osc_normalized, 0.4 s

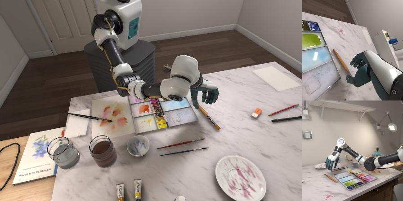R 643 -257 85, 21 -9 -97, 27 96 -3, 36, tips 15 21 124, 21 72 126, 4 73 126, -12 73 122, -27 75 109. Camera 747 -755 577, -41 58 -70, 84 54 -5

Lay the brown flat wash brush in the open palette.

[0.037, 0.063, -0.058, 0.077, 0.121, -0.196, 0.25, 0.000, 0.000, 0.000, 0.000, 0.000, 0.000, 0.000, 0.000, 0.000, 0.000, 0.000, 0.000, 0.000, 0.000, 0.000]
